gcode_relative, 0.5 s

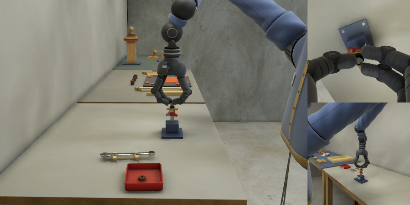R 582 -65 122, 0 0 -100, 96 -29 0, 6, tips 0 -15 158, 15 14 160, -15 14 161. Base. Camera 447 1229 440, 15 -96 -23, -99 -15 -1

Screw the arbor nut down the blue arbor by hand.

G91 G1 X3.4 Y-1.2 Z-0.3 A0.1 B-0.1 C-21.9 S0.7
M100 (thumb) 0.0 1.1 -1.1
M100 (index) 0.0 -2.7 -1.4
M100 (middle) 0.0 -0.8 -1.4
